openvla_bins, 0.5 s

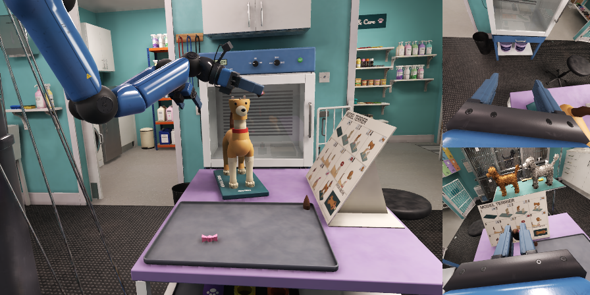R 115 -177 926, 94 35 -4, -14 25 -96, 18. L -130 -180 1285, 31 46 83, 93 4 -37, 73. Base. Camera 393, -4 -98 -22

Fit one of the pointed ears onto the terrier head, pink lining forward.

111 105 175 149 127 196 0 128 128 128 128 128 128 198 128 128 128
